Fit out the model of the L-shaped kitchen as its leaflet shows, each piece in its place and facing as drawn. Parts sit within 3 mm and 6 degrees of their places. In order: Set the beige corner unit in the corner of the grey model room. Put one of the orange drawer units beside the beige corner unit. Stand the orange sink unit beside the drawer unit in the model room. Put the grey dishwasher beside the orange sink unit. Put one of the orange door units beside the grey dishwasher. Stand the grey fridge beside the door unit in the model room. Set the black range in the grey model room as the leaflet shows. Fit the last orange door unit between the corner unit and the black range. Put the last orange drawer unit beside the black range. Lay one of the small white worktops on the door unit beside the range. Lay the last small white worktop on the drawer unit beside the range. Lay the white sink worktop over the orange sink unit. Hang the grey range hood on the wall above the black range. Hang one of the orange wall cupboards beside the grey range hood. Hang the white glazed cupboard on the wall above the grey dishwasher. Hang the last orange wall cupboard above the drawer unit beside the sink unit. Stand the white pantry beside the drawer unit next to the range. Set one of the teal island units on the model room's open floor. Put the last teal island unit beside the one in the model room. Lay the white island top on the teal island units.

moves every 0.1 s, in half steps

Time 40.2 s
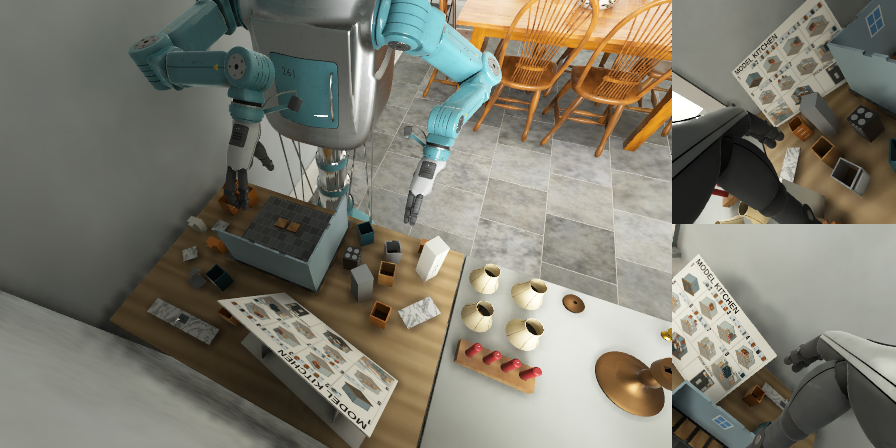C556 R448621360500600500461500408096t515488623i521606624m504606625e395583420 L542665377500600500540500592096t515512623i521394624m504394625e593624459

hold
R499500499
R493502496503498500500
R484504490507494501500e494508503
R474506483511490503500e493514504
R462508476514486503500e493518504
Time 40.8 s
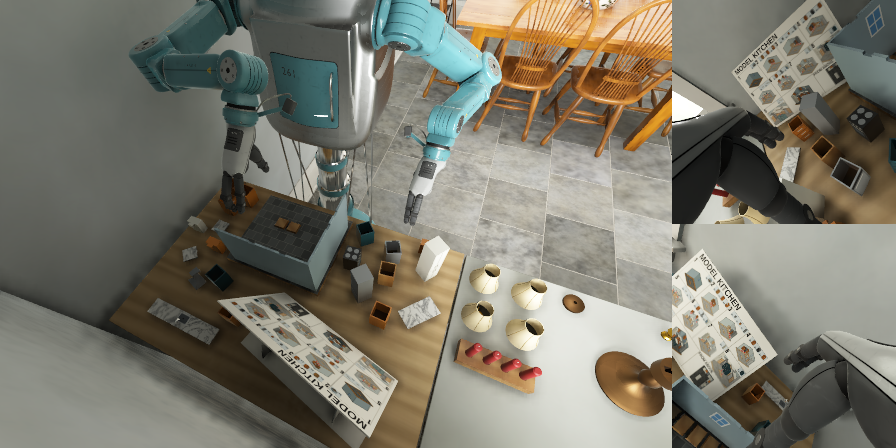C556 R445621358499600505464504407096t515488623i521606624m504606625e394584420 L542665377500600500540500592096t515512623i521394624m504394625e593624459

R449512472516482501500e489520506
R439520470517478503500e486524509
R428526471518474501500e484526510
R418532472520472500500e483526511
R408538476518470499500e482526513
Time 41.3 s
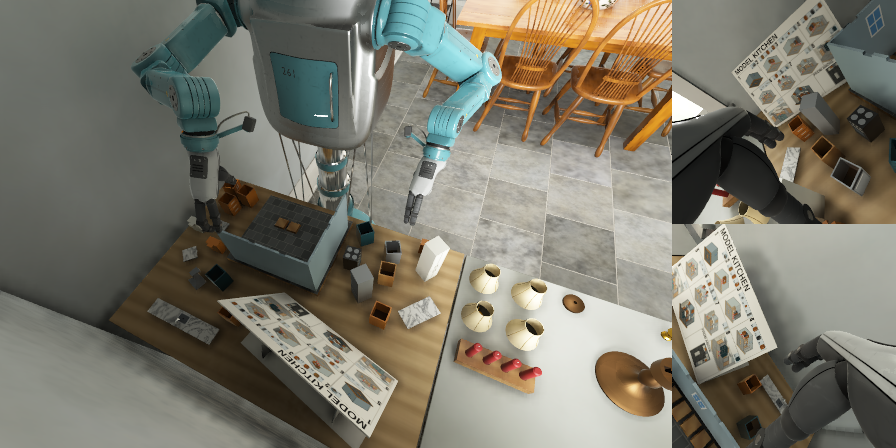C556 R427627351495598521484520403096t515488623i521606624m504606625e391590422 L542665377500600500539500592096t515512623i521394624m504394625e593624459

R404544483517468497500e483530514
R402550490513468496500e483532514
R407554497510470496500e482528516
R412554503510472496500e486524514
R419552507507474496500e489522511
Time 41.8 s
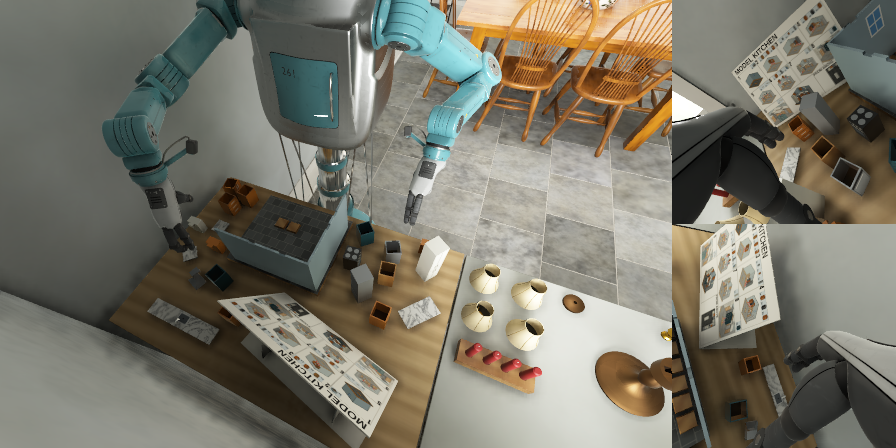C556 R402640350492595532512532406096t515488623i521606624m504606625e386597426 L542665377500600500540500592096t515512623i521394624m504394625e593624459

R432550509504478496500e490520513
R443542511503482497500e490514510
R459532510501488499500e492512509
R476518507500492500500e496508504
R492508503500496500500
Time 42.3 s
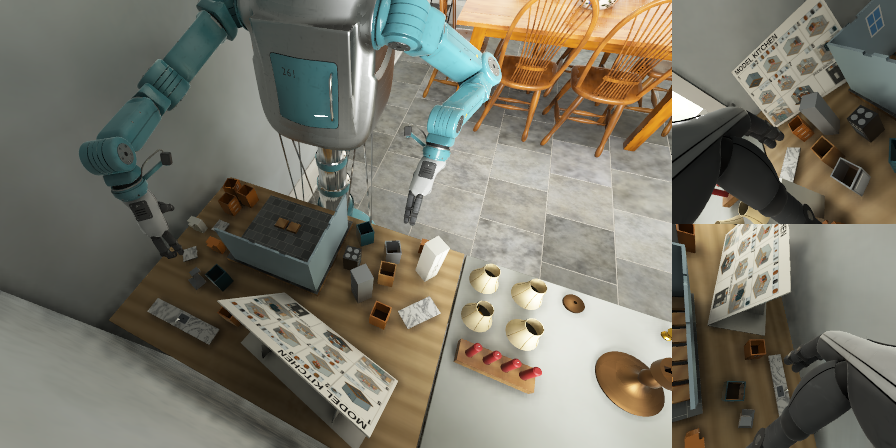C556 R389650352490594533527534410096t515488623i521606624m504606625e384601429 L542665377500600500540500592096t515512623i521394624m504394625e593624459

hold
R500500500
R500500500
hold
L494494486501512499500
L487488465504528499500
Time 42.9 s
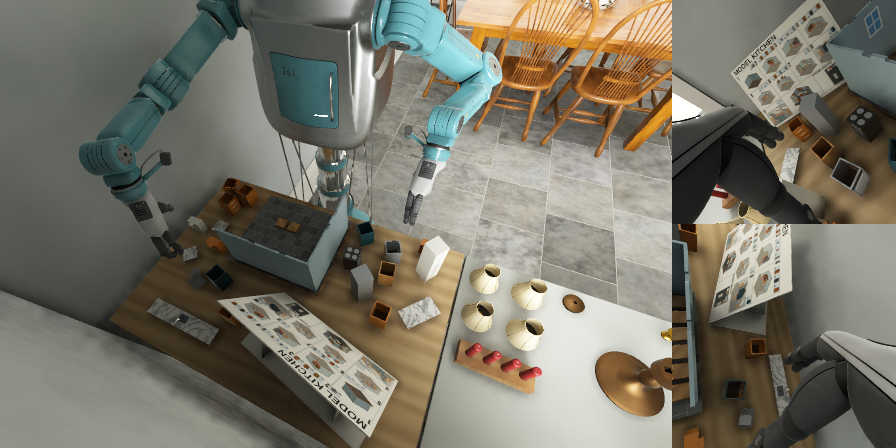C556 R388650353490594533527534410096t515488623i521606624m504606625e384601429 L542664376500600500543500591096t515512623i521394624m504394625e594623456

L480492443507544496500
L474500435508556494500
L474502435508564494500
L476502439507566493500
L479502445504560493500e493442385
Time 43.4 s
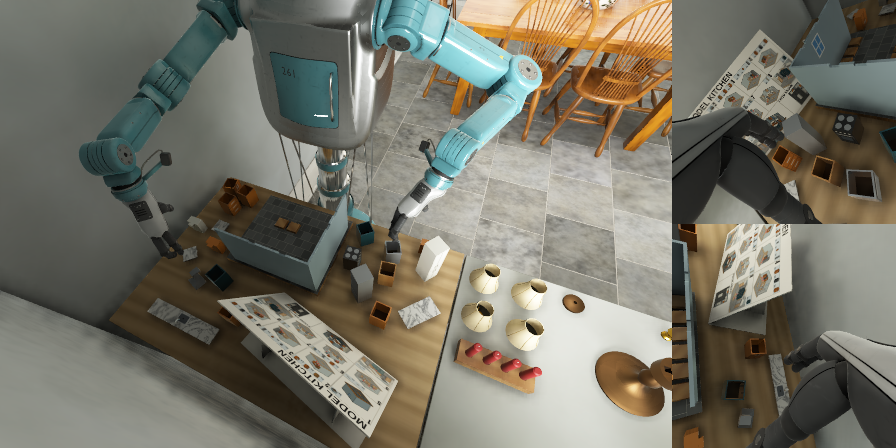C556 R389650352490594533527534410096t515488623i521606624m504606625e384601429 L536664361508600506581490557096t515512623i521394624m504394625e601608423

L484502451504552493500e477480415
L486502455503552492500e457532438
L481502453501558493500e440556438
L476504451500564492500e428554431
L474502446500566489500
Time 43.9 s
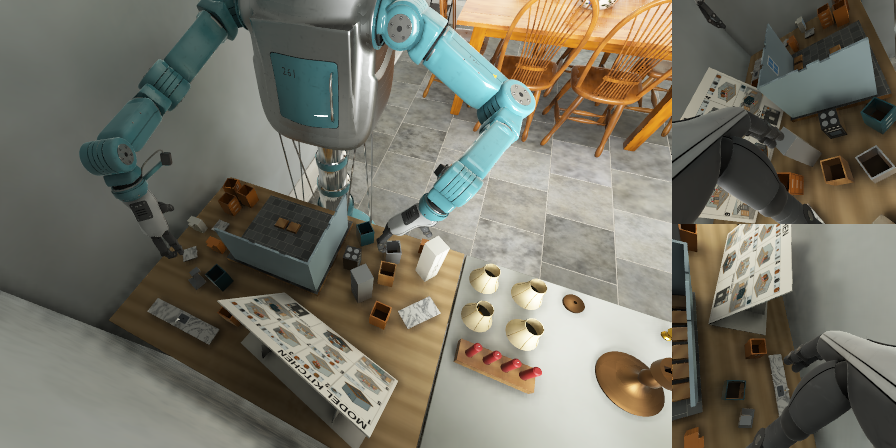C556 R389650353490594533527534410096t515488623i521606624m504606625e384602429 L532665348518598502598482508096t515512623i521394624m504394625e588614403

L474500446497566489500
L477500446496566490500
L479502445496566490500e423494432
L476504442494566489500e422486437
L476504439493564490500
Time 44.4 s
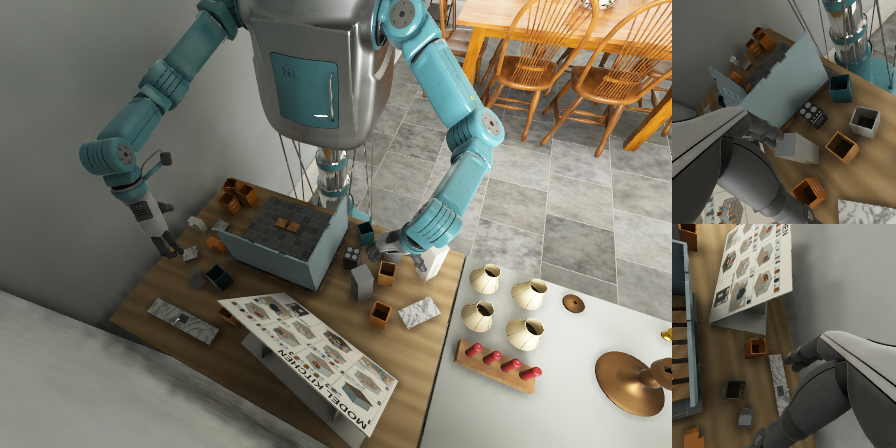C556 R389650352490594533527534410096t515488623i521606624m504606625e384602429 L526666333524596486583473451096t515512623i521394624m504394625e567616385

L476504434491564492500
L479504436491560492500
L486502460494536494500
hold
L501500499499502501500
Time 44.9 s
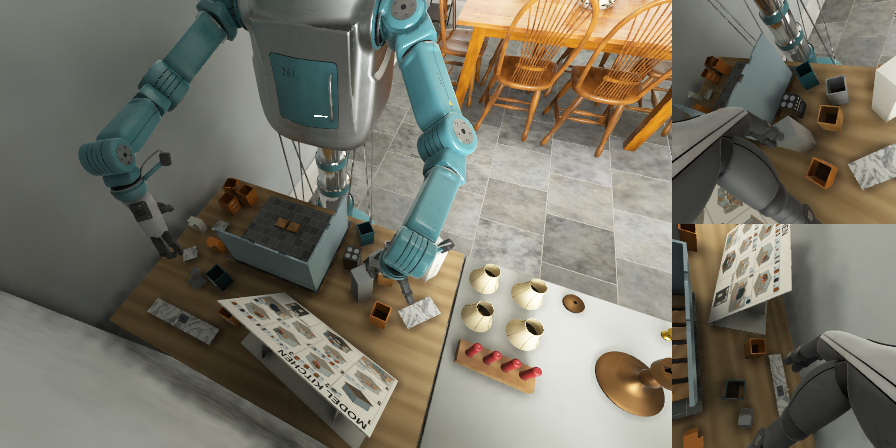C556 R388651352490594533527534410096t515488623i521606624m504606625e384602429 L521667320521594473556466425096t515512623i521394624m504394625e550611375

hold
hold
hold
R500498500
Re496506499 L500498500e504508499
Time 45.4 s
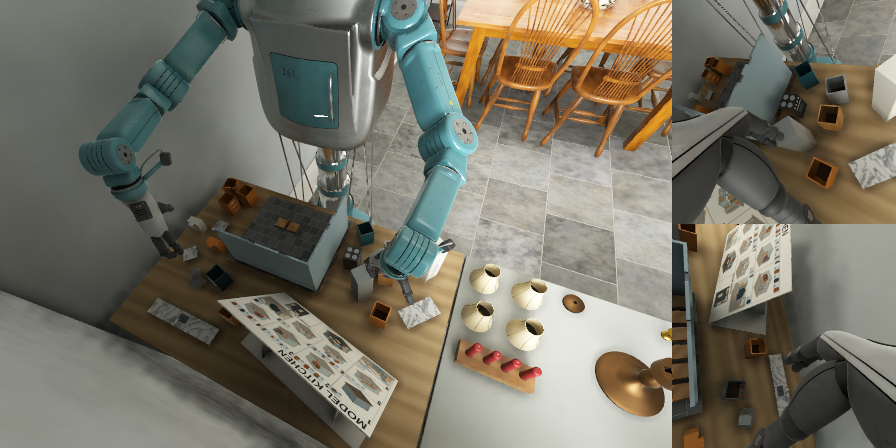C556 R388650352490594533527534410096t515488623i521606624m504606625e384602429 L521667320520594473556466425096t515512623i521394624m504394625e551611376

R500498500e493512499 Le507516499
Re492518497 Le508520497
Re492520497 Le510522496
Re490524496 Le511526494
Re490524496 Le510528493
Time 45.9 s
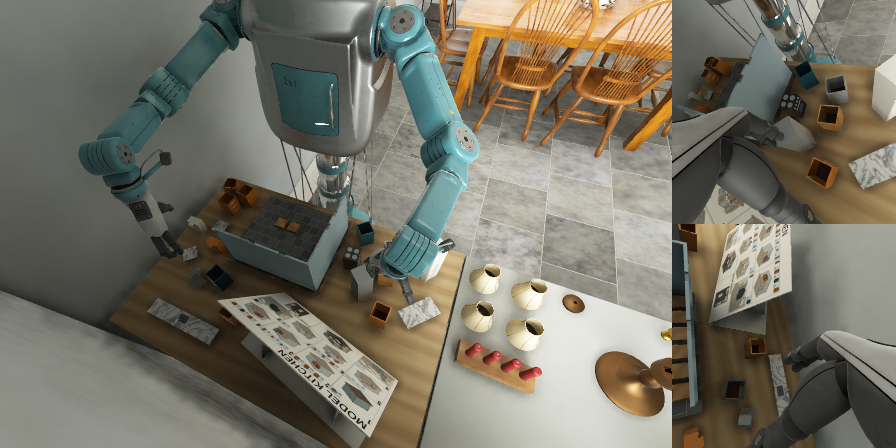C556 R388650352490594533527534410096t515488623i521606624m504606625e382607428 L521667320520594473556466425096t515512623i521394624m504394625e553616375

Re491524494 Le507530493
Re491524494 Le507530493
Re491524494 Le507528493
Re493522493 L500500500e506526491
R500500500e494518494 Le504522493
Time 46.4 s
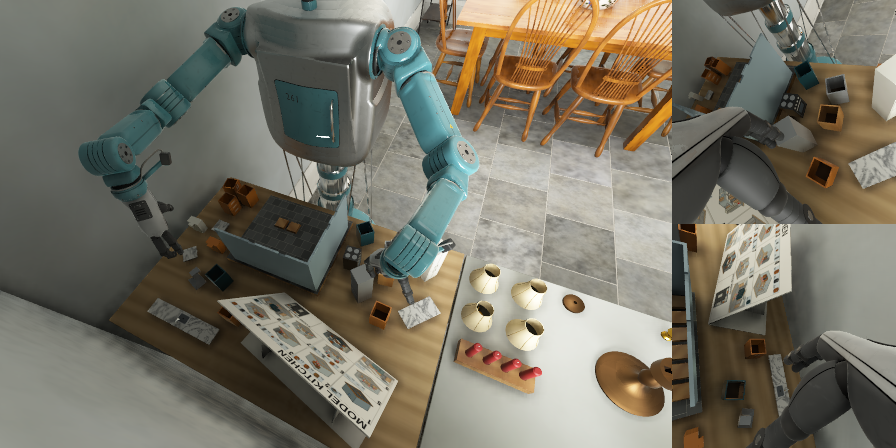C556 R388650352490594533527534410096t515488623i521606624m504606625e380613427 L521667320520594473556466425096t515512623i521394624m504394625e555624373

R500502500e496514496 Le503518494
Re497510497 L500502500
hold
hold
hold
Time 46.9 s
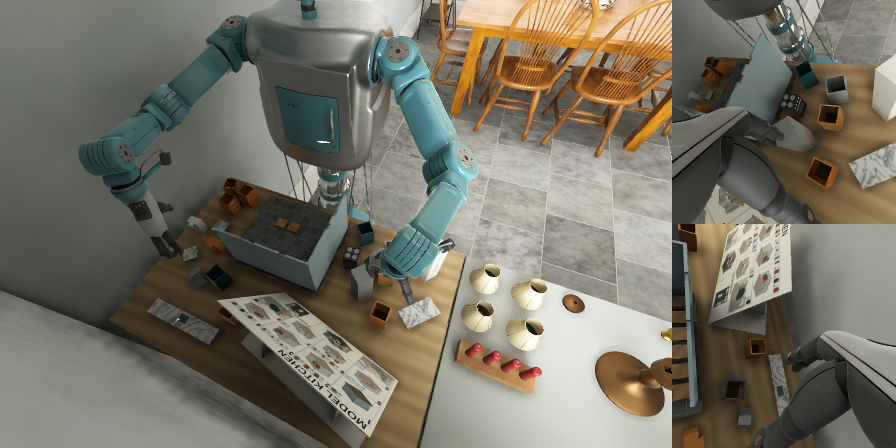C556 R388650352490594533527534410096t515488623i521606624m504606625e379615426 L521667320520594473556466425096t515512623i521394624m504394625e555627372

hold
hold
hold
Ri501500500m501500500 L500500500
Ri502500500
Ri502500500m502500500
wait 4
L479490499499490499500
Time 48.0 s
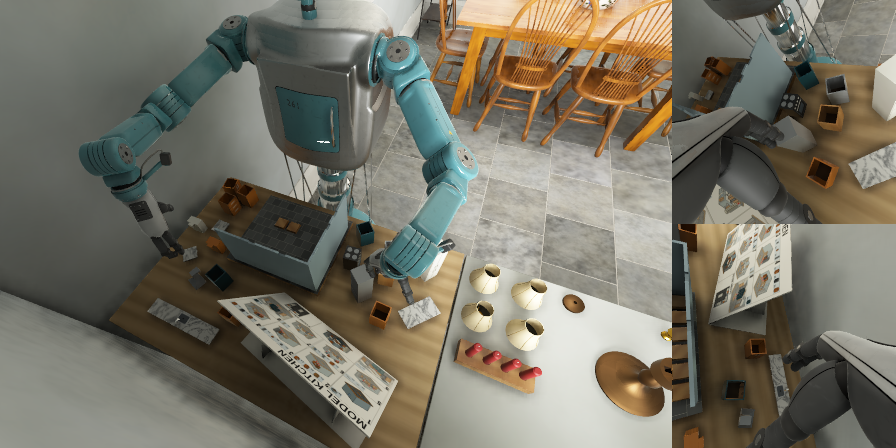C556 R389650352490594533527534410096t515488623i523606624m506606625e379615426 L521667320521594473557466425096t515512623i521394624m504394625e555627372

L456480496499480499500e480484486
L438482495500472500500e476476482
L431490493500466500500e467482485
L424494492500464500500e452492486
L417494490500468500500e441492486
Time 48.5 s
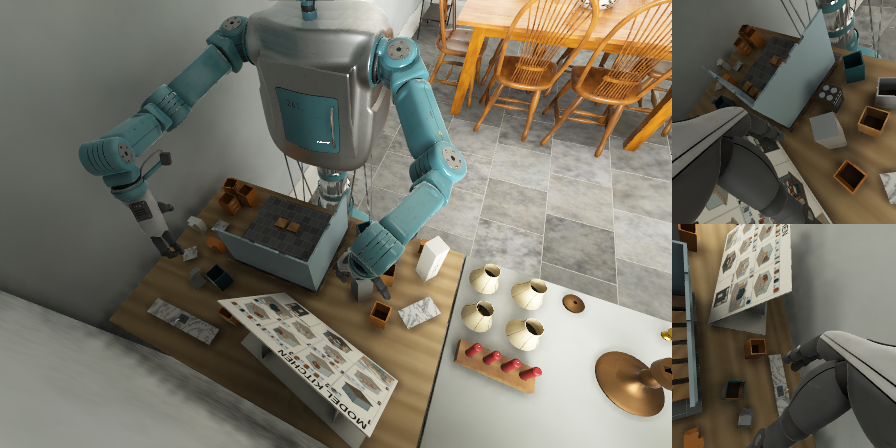C556 R389650352490594533527534410096t515488623i523606624m506606625e379616426 L503663319528594480575465444096t515512623i521394624m504394625e547623368

L404494492500480500500
L404492492
L436494496
L477498497
hold
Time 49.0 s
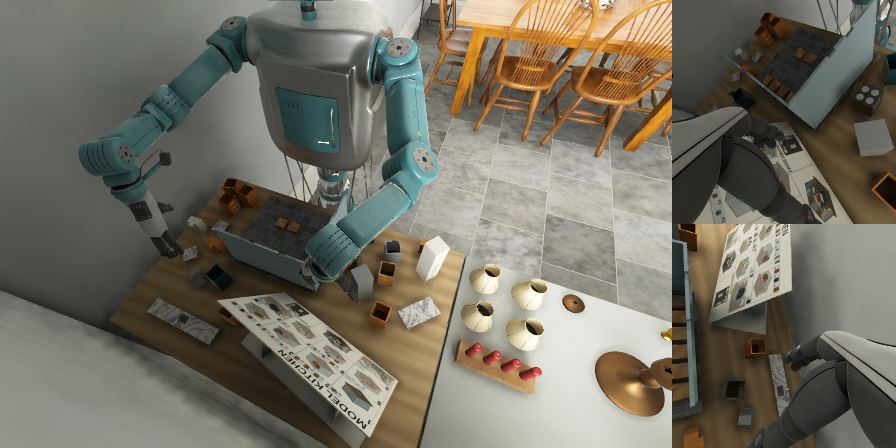C556 R388650352490594533527534410096t515488623i523606624m506606625e379616426 L487662317530594481578465449096t515512623i521394624m504394625e531620366

hold
hold
hold
L501500501 B499502500
B498509500
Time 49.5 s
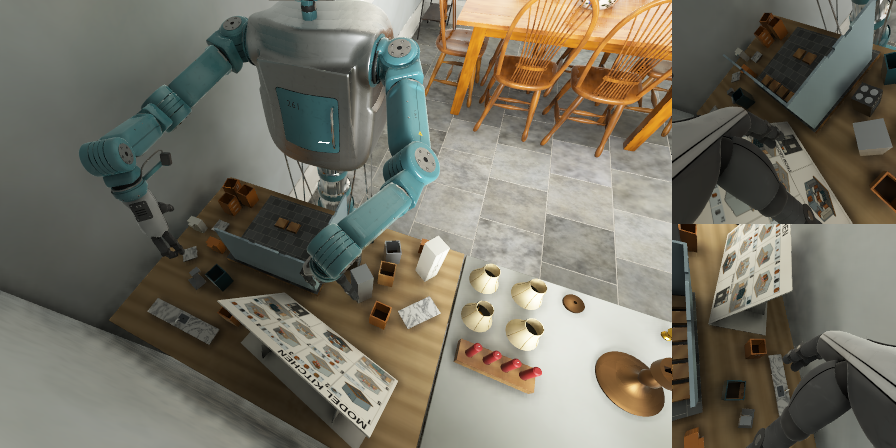C556 R389651352490594533527534410096t515488623i523606624m506606625e379616426 L488662317530594481578465449096t515512623i521394624m504394625e532620366

B496519500
B493529499
B491538499
L503500500 B489545499
B487551499
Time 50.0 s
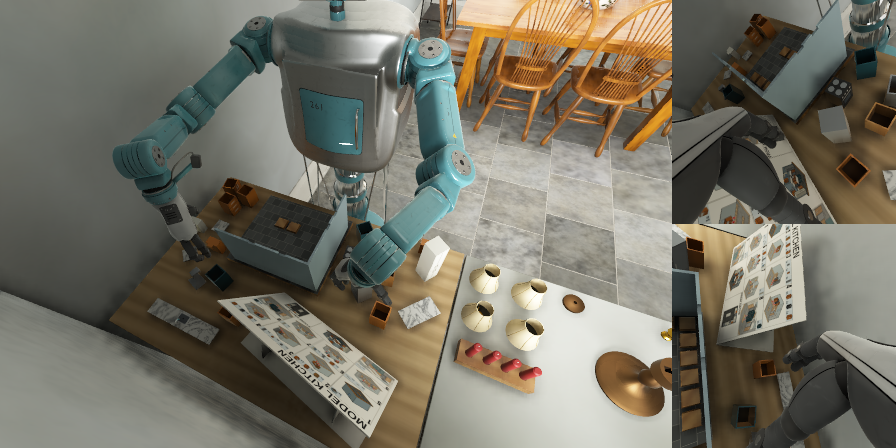C556 R409651349490594533527534410096t515488623i523606624m506606625e397616423 L508662314529594481578465448096t515512623i521394624m504394625e549620363

B486557499
B485561499
B485563499
B485563499
B485562499
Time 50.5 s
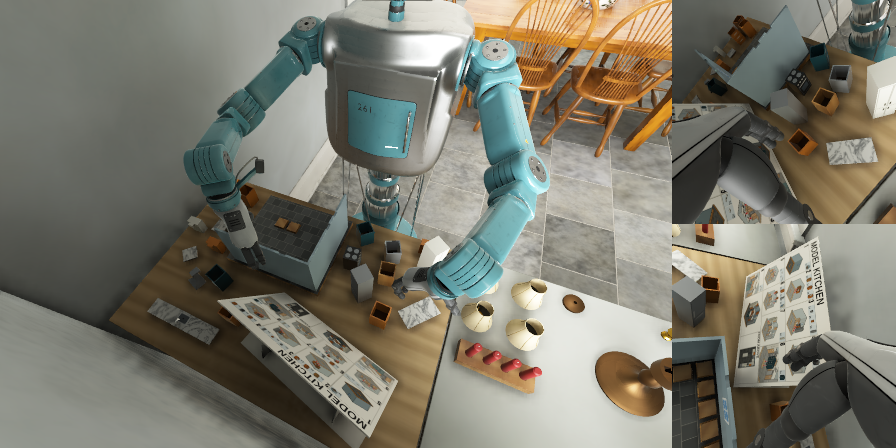C556 R444650343490594533526534410096t515488623i523606624m506606625e431616417 L542662308529594481578465448096t515512623i521394624m504394625e583620356

B485560499
B486556499
B488551499
B490545499
B491537500
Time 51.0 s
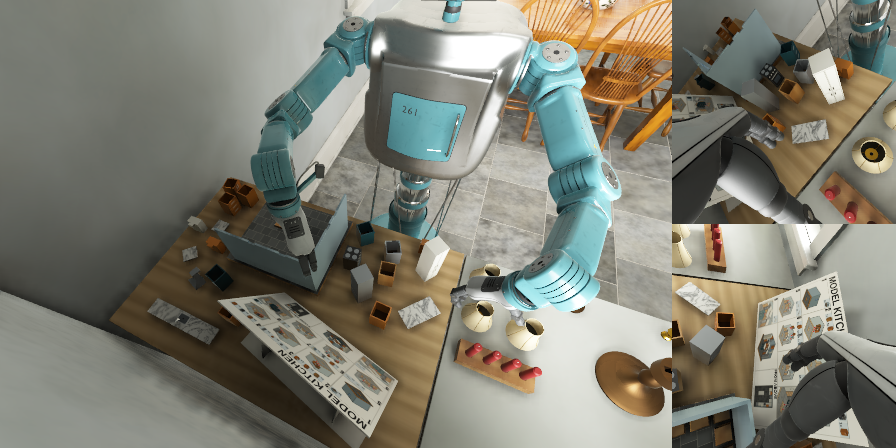C556 R473650338490594533526534410096t515488623i523606624m506606625e462616412 L572662302529594481578465448096t515512623i521394624m504394625e614620351

B493528500
B495519500
B498509500
hold
hold
